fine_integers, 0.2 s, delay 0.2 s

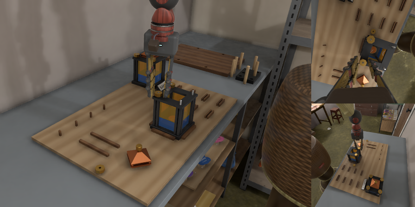R 468 288 157, 0 0 -100, -88 -48 0, 33. Camera -21 871 546, 56 -66 -50, -74 -67 5
46835,28811,15738,27003,-16005,-15,3313

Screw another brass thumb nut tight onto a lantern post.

46853,28830,15748,31209,-3139,-25,3316
